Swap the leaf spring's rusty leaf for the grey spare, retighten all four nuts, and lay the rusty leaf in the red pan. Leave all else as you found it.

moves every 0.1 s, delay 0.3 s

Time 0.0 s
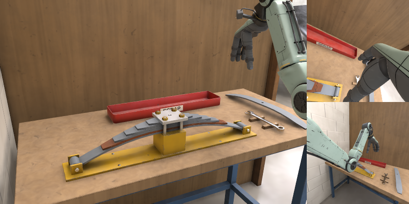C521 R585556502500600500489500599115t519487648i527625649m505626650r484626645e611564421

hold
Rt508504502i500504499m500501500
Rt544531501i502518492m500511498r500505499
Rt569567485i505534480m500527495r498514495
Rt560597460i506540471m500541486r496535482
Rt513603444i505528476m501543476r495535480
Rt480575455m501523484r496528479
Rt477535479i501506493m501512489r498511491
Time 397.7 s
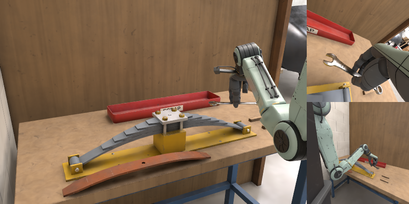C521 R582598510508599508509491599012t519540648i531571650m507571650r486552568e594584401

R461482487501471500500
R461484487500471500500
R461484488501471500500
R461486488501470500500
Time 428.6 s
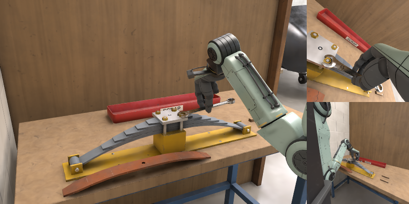C521 R549589472515599509483494598012t519540648i530570649m509572649r486552568e595585387

R502499502500499500500
R504499502
R506499502
R507498503
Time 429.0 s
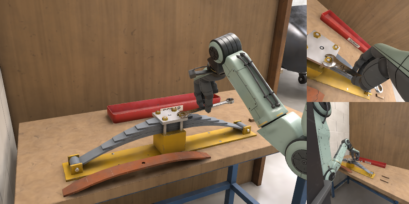C521 R549589473514599509478495597012t520540648i530570649m509572649r486552568e595585387

R507497505
R506494506500499500500
R504491507500497500500
R500492511500493500500
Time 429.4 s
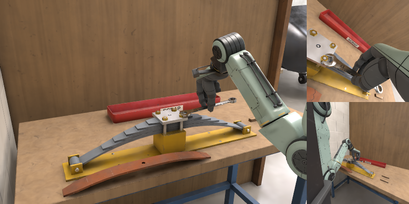C521 R552588475514599509478495597012t520540648i530570649m509571649r486552568e595585387

R494495516500488501500
R489498522499482501500
R485500528499477501500
R481500530499473502500
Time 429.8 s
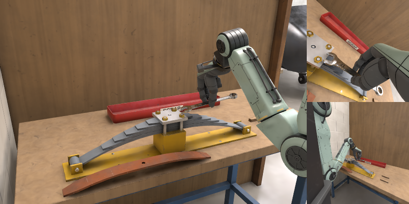C521 R551585480513599510467495594012t521540649i530571650m509570649r486552568e593585391

R478501529498472502500t502525491i498485495m499489495
R476501528498472502500
R474501526498472502500
R473501523498473502500
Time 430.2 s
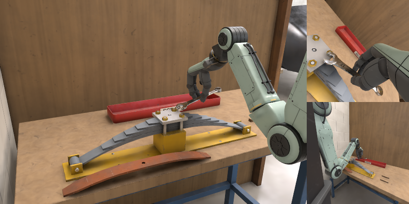C521 R543586492507599511433496575012t521540649i530571650m509570649r486552568e589583404

R471501520498473501500
R471502517498473501500
R471503514498474501500
R476504510499479501500
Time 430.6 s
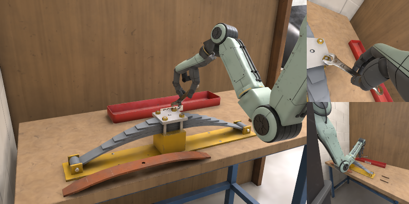C521 R531587503502600510409498541012t521540649i531571650m509571649r486552568e584577422

R482505506499485501500
R490507502499491500500
R495509500500496500500
hold
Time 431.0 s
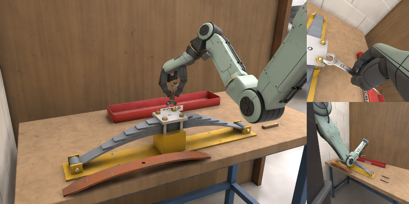C521 R520589508498600507400498510012t521540649i531571650m509571649r486552568e579571434

R500502500
hold
hold
R500499499500499500500
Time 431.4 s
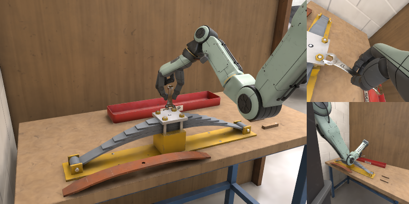C521 R519591508498600507400498506012t521540649i531571650m509571649r486552568e578571434

R500499499498496500500t501525491
R500499500497494499500
R500500500498495499500
R500500498499498500500
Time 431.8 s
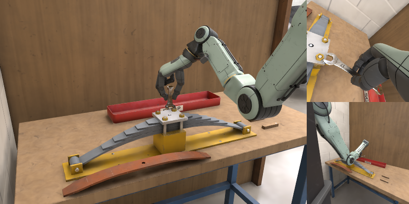C521 R519591507498600506400498503012t521540649i531571650m509571649r486552568e578570435

R501500497
R501499496
R501500496
R501500496
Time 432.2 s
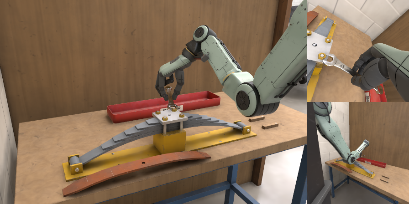C521 R519592507498600504400498499012t520540649i531571650m509571649r486552568e578569436

R501500496
R501499495
R502499494
R502500494
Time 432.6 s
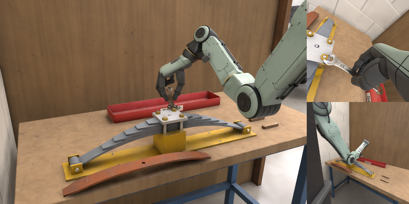C521 R519592505498600504400498499012t520540649i531571650m509571649r486552568e578570435

R503500496500502500500
R505500498500504500500
R506500499499506500500
R506499499500506500500
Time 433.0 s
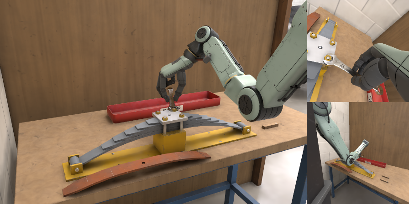C521 R520592503498600504400498501012t520540649i531571650m509571649r486552568e579571433

R506499499500506499500
R506499499500506499500
R506500498500507500500
R507500498500507500500
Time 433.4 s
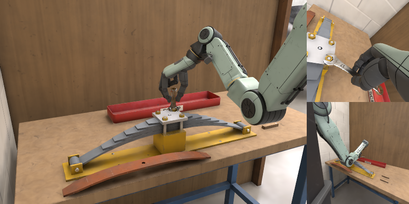C521 R523592503499600504401498510012t520540649i531571650m509571649r486552568e580573430

R507499498500507500500
R506499498500507500500
R506500498500506500500
R506500498500506499500
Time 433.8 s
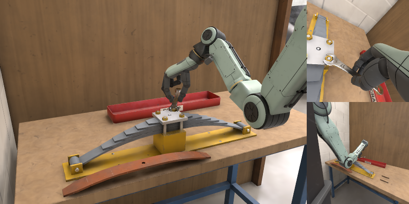C521 R525592502499600504402498521012t520540649i531571650m509571649r486552568e582575427

R507500498500507499500
R507499497500507500500
R507499497500506500500
R507500497499506500500
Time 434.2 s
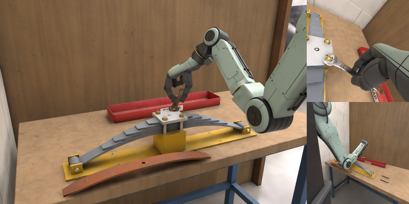C521 R527592502500600504405499531012t520540649i531571650m509571649r486552568e583576424

R506500497499507500500
R506499497500507499500
R507499496500507499500
R507500496500507500500
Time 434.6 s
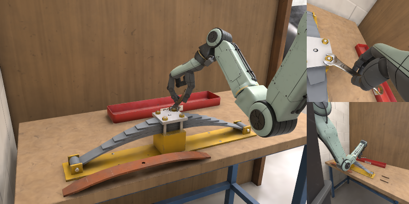C521 R530592501499600504409498540012t520540649i531571650m509571649r486552568e584578421

R507500496500507500500
R506499496500506499500
R506500496500506499500
R506500496500507500500
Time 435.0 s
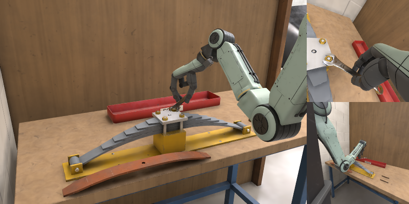C521 R532592500500600504413498550012t520540649i531571650m509571649r486552568e585579417

R506500496499507500500
R506499495499506499500
R506499495500507499500
R506500495500507500500
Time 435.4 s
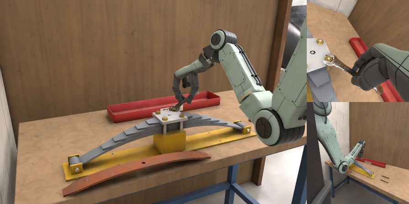C521 R534592499500600504419498559012t520540649i531571650m509571649r486552568e586580414

R506500495500506500500
R506500494500506499500
R506500494499507499500
R506499494499507500500
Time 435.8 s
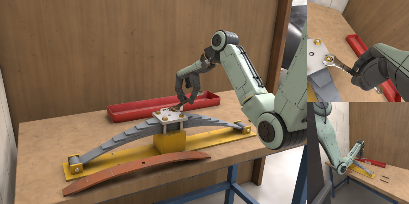C521 R536592498501600504425498567012t520540648i531571650m509571649r486552568e587581411

R506500494500507500500
R505500494500507499500
R506500493499507499500
R506500493499507500500
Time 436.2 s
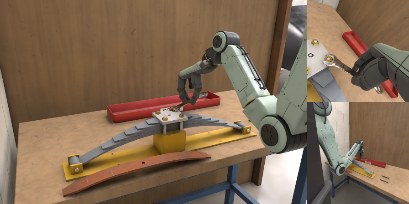C521 R538592496501600504433498574012t520541648i531571650m509572649r486552568e588582408

R505499493500506500500
R505499493500506499500
R505500493499507499500
R505500492499507499500
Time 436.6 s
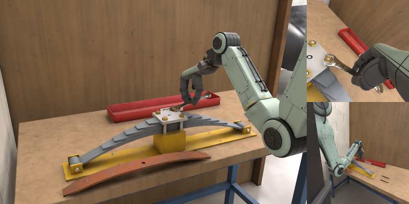C521 R539592494501600504441498581012t520541648i531571650m509572650r486552568e588583405

R501499499500499500500
hold
R500499500
hold
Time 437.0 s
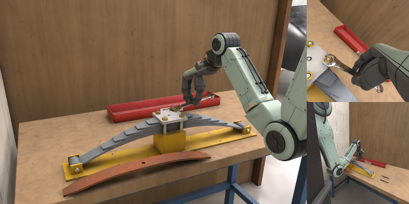C521 R540592493502600504446498584012t520541648i531571650m509572650r486552568e589583403

hold
hold
R500499500500497500500
R499500501500495500500
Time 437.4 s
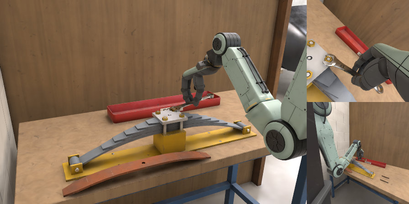C521 R540592493502600504445498583012t520541648i531571650m509572649r486552568e588583404

R500500502499496500500
R501499502
R502499503
R504499505
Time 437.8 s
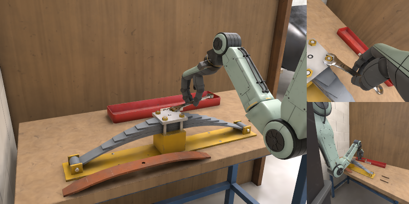C521 R540592494502600503441498581012t520540649i531571650m509571649r486552568e588583405

R506499506
R506499507
R506497507
R506494506m499489496
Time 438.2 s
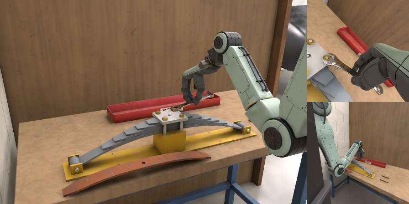C521 R541592496502600503441499580012t520540649i531571650m509571649r486552568e588583406

R503489503
R501485501
R501484500500501499500
R503485501500502499500
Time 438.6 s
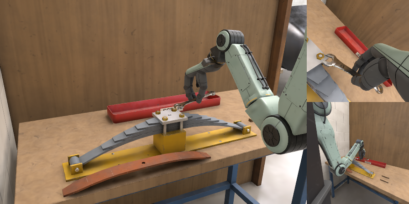C521 R544589498502600503441499580012t520540648i531571650m509572650r486552568e588582409

R508491503500505500500
R515498504500509501500
R522503506500514501500
R528506508500518500500
